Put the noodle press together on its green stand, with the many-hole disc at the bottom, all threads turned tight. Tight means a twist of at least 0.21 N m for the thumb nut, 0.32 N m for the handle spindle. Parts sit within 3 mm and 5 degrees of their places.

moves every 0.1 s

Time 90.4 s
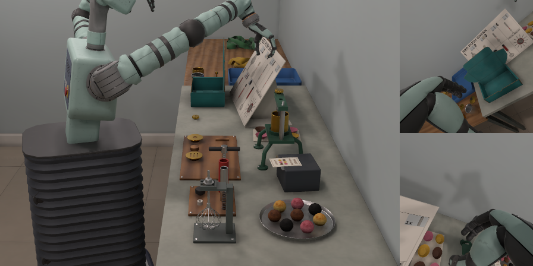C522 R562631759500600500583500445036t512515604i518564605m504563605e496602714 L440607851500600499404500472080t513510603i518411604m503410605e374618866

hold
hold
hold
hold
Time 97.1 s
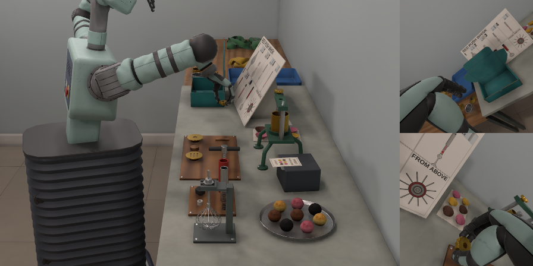C522 R526673747499600500595501468021t512522604i518556605m503557605e505607685 L441607851500600499404500472080t513510603i518411604m503410605e374618866

R525475460499495499500e494493454
R525475460500494499500
R525475459500494500500
R525476459500495500500
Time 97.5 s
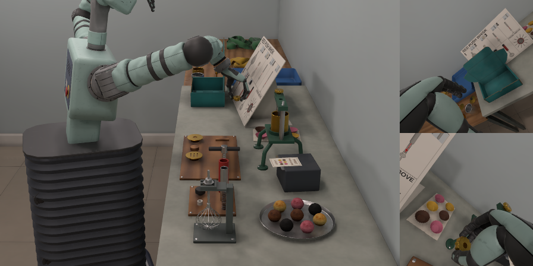C522 R537663729500600500597500476021t512522604i518556605m503557605e500604665 L441607851500600499404500472080t513510603i518411604m503410605e374618866

R526476459500495500500
R526476459499495499500
R526477459499495499500
R526478459500495500500
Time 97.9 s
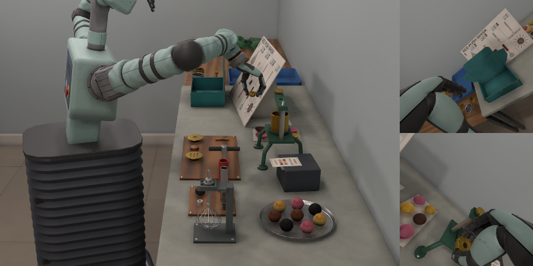C522 R549653712500600500599500484021t512522604i518556605m503557605e493603649 L441607851500600499404500472080t513510603i518411604m503410605e374618866

R526479458500494500500
R526480458500494499500
R526480458500495499500
R525483459500495500500
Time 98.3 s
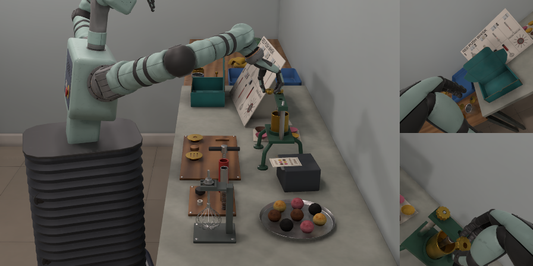C522 R562644693500600500600500493021t512522604i518556605m503557605e488605640 L441607851500600499404500472080t513510603i518411604m503410605e374618866

R524488461499495500500
R519494468499496499500
R513502479500497499500
R507505488
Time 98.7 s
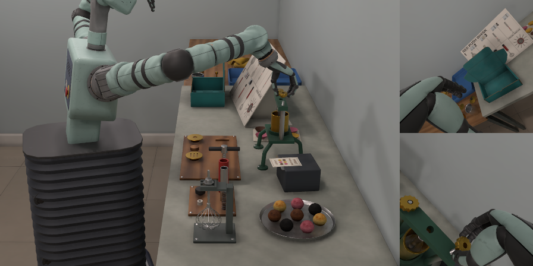C522 R570644681500600500600500499021t512522604i518556605m503557605e486607637 L441607850500600499404500472080t513510603i518411604m503410605e374618866

Rt500510498i499495499m501496499
Rt499508498i500496499
hold
Ri500496499
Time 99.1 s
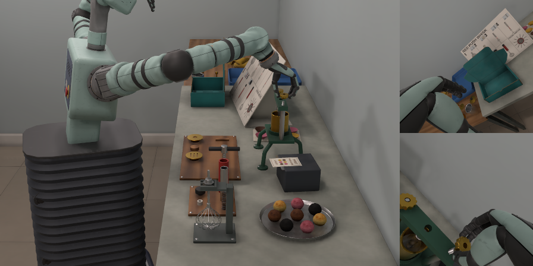C522 R570644681500600500600500498022t511522604i518556605m504558605e486607637 L441607851500600499404500472080t513510603i518411604m503410605e374618866

Rt501509498m500496499
hold
R499499500
hold
hold
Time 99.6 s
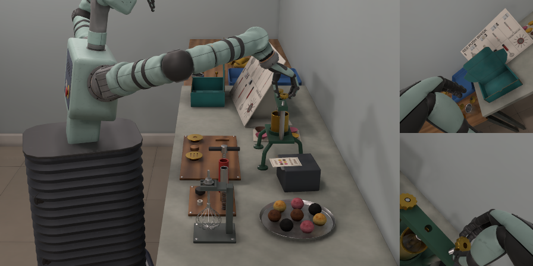C522 R570644681500600500600500498022t512522604i518556605m503558605e486607637 L441607851500600499404499472080t513510603i518411604m503410605e374618866

R497500500
R497502501
R498502500
R499502500
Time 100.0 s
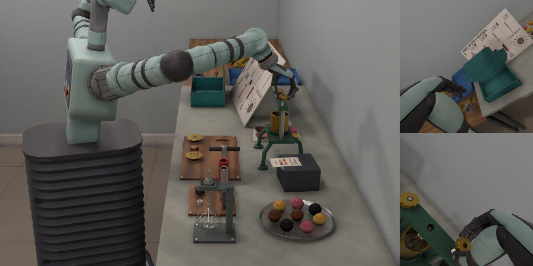C522 R569646681500600500600500498022t512522604i518556605m503558605e486608637 L441607851500600499404500472080t513510603i518411604m503410605e374618866

R499503500
R498503500
R498504499
R499504499
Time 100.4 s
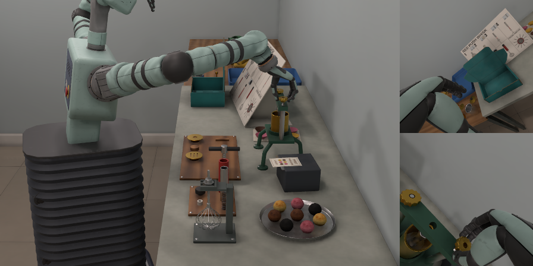C522 R569648681500600500600500498022t512522604i518556605m503558605e486608636 L441607851500600499404500472080t513510603i518411604m503410605e374618866

R499503500
R499501500
hold
R499499500
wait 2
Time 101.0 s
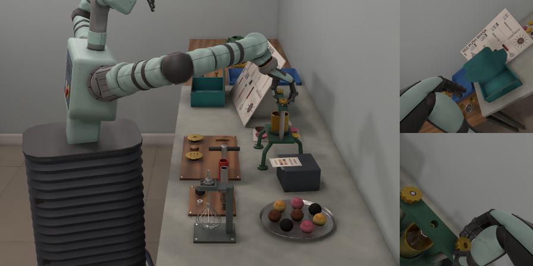C522 R569649681500600500600500498022t511522604i518556605m503558605e486609636 L441607851500600499404500472080t513510603i518411604m503410605e374618866

R499499500500519500500
R500499500500538500500t502509498
R501499500500545500500t503510498i499495499m500495498
R501499499500546500500t503511497i499494498m500494498
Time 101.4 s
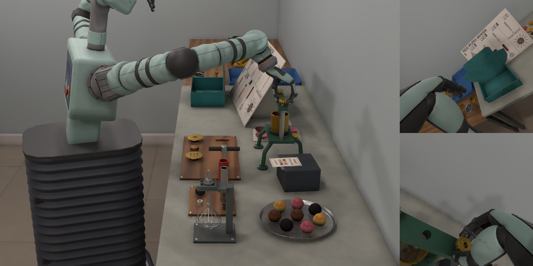C522 R570649681500600500589500455022t512523604i518556605m503558605e491606643 L441607851500600499404500472080t513510603i518411604m503410605e374618866

R500499499499547500500t503512497i499493498
R500499499499546500500
R500499499499546500500
R499499498499546500500
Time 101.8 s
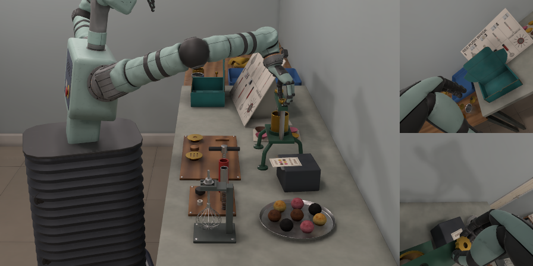C522 R570649681499600500539500408021t513523604i517556605m503558605e499603660 L441607851500600499404500472080t513510603i518411604m503410605e374618866

R499499498499546500500
R499499498499543500500
R499499499500526499500
R499499499500509499500
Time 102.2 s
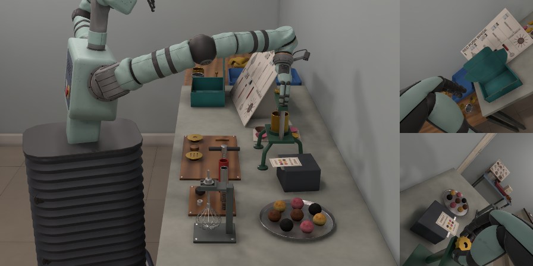C522 R571649680500600500483500402021t513523604i517556605m503558605e504607678 L441608851500600499404499472080t513510603i518411604m503410605e374618866

R498499499
Rt501509498i500494499
Rt500506499i500497500m500496499
Rt500502500i500499500m500499500
Rt500499500i500500499m500501500
Rt500499500i500501500m500501500
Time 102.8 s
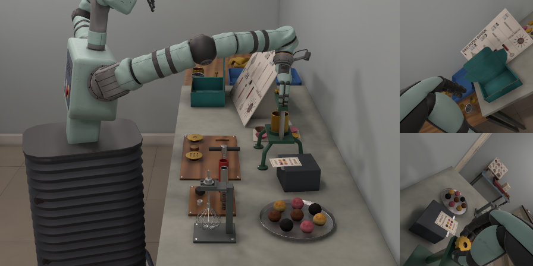C522 R570649680500600500481500402024t513522604i517558605m503559605e504607679 L441607851500600499404500472080t513510603i518411604m503410605e374618866

Rt500498500i500502500m500502500
Rt500498500i500502500m500502500
Rt500494500i500505500m500506500
Rt500492500i500507500m500506500
Rt500493500
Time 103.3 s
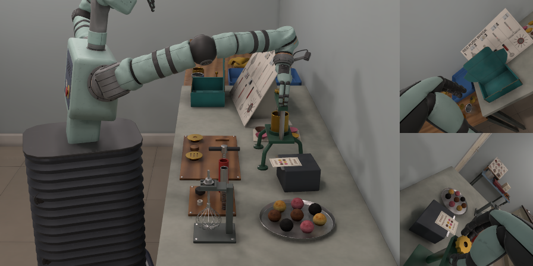C522 R570649680500600500481500402037t512515605i518564605m503566606e504607679 L441607851500600499404500472080t513510603i518411604m503410605e374618866

hold
hold
hold
R499499499500499500500
R498498499500494500500
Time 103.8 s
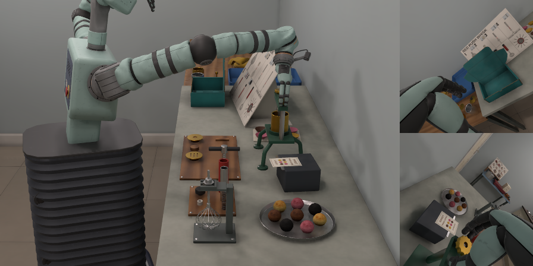C522 R571649681500600500483500401041t512513604i518566605m503567606e504607679 L441607851500600499404499472080t513510603i518411604m503410605e374618866

R497498499500488500500
R497497499500485499500
R497497499501485499500
R497498499501485500500
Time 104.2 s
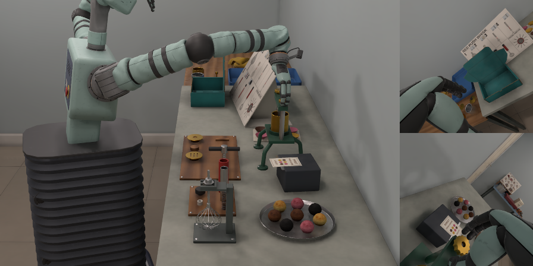C522 R570649681501600500505500400041t512513604i518566605m503567606e502604671 L441607851500600499404500472080t513510603i518411604m503410605e374618866

R497498499500483500500
R498499499500473500500
R499499499500461500500
R499498498500456500500
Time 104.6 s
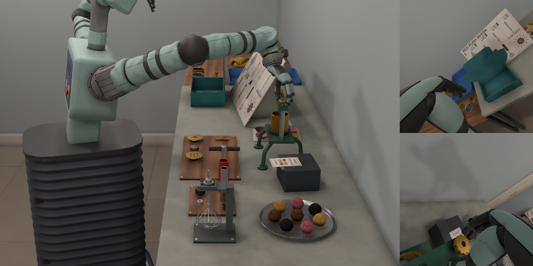C522 R570649681500600499551499414041t512513604i518566605m503567606e497602658 L441607851500600499404499472080t513510603i518411604m503410605e374618866

R498498498501455500500
R498499499501455501500
R499499499500455501500
R500499499500455500500
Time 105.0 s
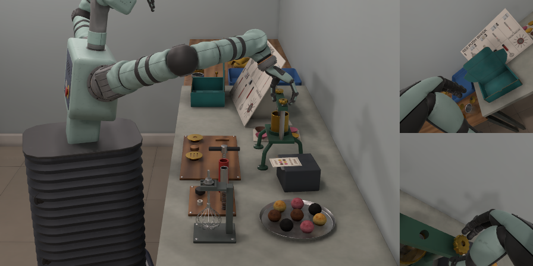C522 R569648681500600499594500466041t512513604i518566605m503567606e490605642 L441607851500600499404500472080t513510603i518411604m503410605e374618866

R502499498501459500500
R509498498501475500500
R517497499501492500500
R517498504
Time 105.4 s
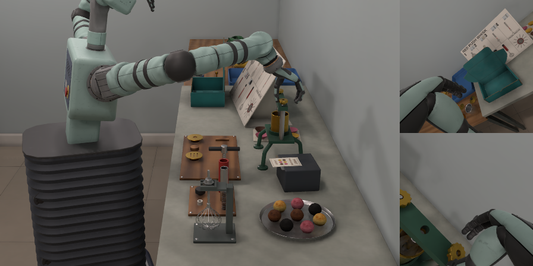C522 R574648680500600500600500497049t511504604i518566605m503567606e488608639 L441607850500600499404500472080t513510603i518411604m503410605e374618866

R513498508
R512499507t502512500
R511500504t501515500
R507500498t499517500
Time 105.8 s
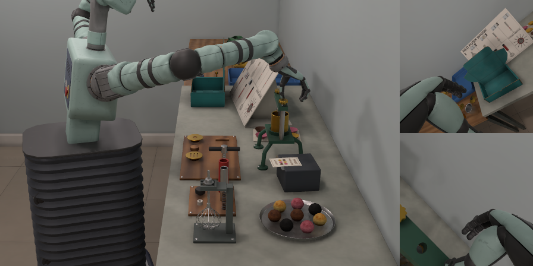C522 R578648684500600500600500497043t515510605i518566605m503567606e492609644 L441608851500600499404499472080t513510603i518411604m503410605e374618866

R503499493500500500500t497513499
R498498490
R494498488t497503499
R491499487t496498500
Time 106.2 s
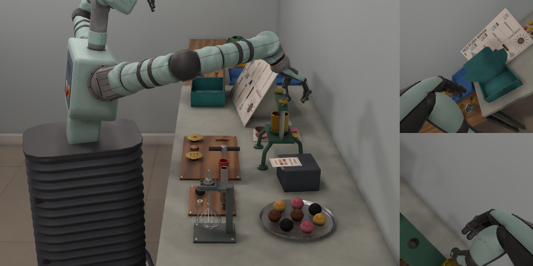C522 R578648680500600500600500497028t516525603i518566605m503567606e491609642 L441607851500600499404499472080t513510603i518411604m503410605e374618866

R489500487t494493501
R487500489t493487502
R487500492t493481503
R489499498t496476503
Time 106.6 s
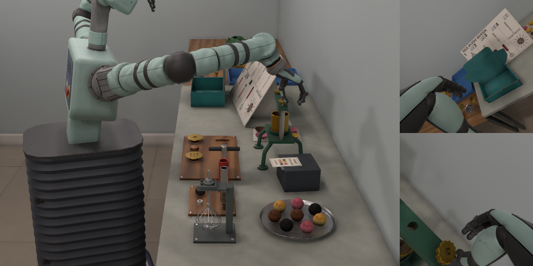C522 R574648676500600500600500497032t509521603i518566605m503567606e487609638 L441607850500600499404500472080t513510603i518411604m503410605e374618866

R493499505t500477502
R500499510t502487501
R505500511t503500500
R507500511t503506500
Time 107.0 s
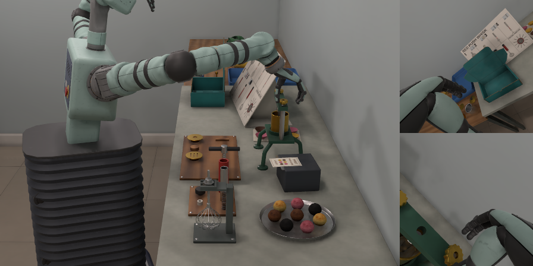C522 R574648680500600500600500497052t508502604i518566605m503567606e489609639 L441607851500600499404499472080t513510603i518411604m503410605e374618866

R508499510t504510500
R510498508t506514501
R511499506t505518500
R509500500t502520499
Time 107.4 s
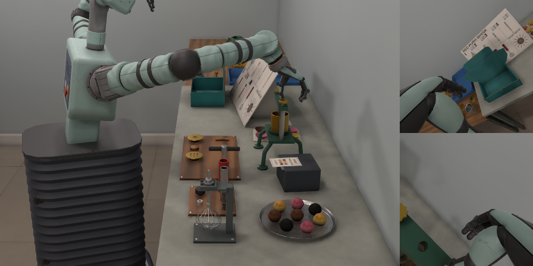C522 R578648684500600500600500497044t516510605i518566605m503567606e492609644 L441608851500600499404499472080t513510603i518411604m503410605e374618866

R505500494t499517499
R498498489t499508499
R493497487t498497501
R490498488t497491501
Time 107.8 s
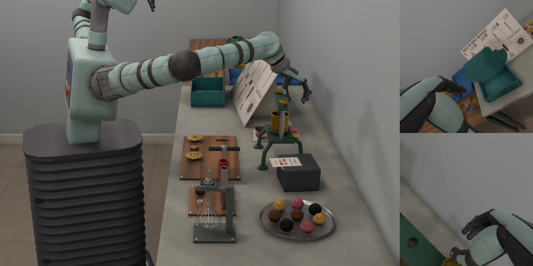C522 R578648680500600500600500497029t518525603i518566605m503567606e491609642 L441607851500600499404500472080t513510603i518411604m503410605e374618866

R488499488t495487501
R487500489t492481502
R487500492t491475502
R488500497t491469503
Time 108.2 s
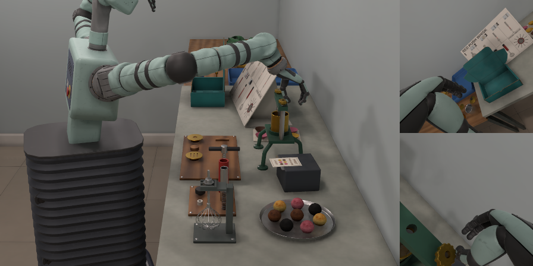C522 R575648676500600500600500497029t510524602i518566605m503567606e488609638 L441607850500600499404499472080t513510603i518411604m503410605e374618866

R490500503t496467502
R497500509t500478499
R505500512t503501500
R509500512t504511501
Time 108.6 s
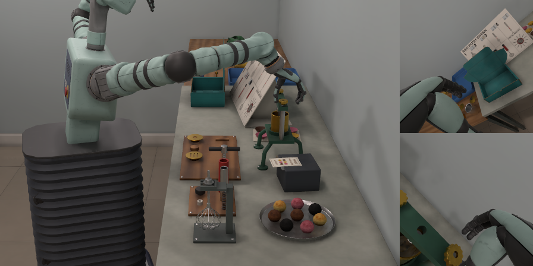C522 R575648680500600500600500497053t509500604i518566605m503567606e489609639 L441607851500600499404499472080t513510603i518411604m503410605e374618866

R509499511t504513501
R508498507t504515501
R509499504t504518500
R508499499t501519500
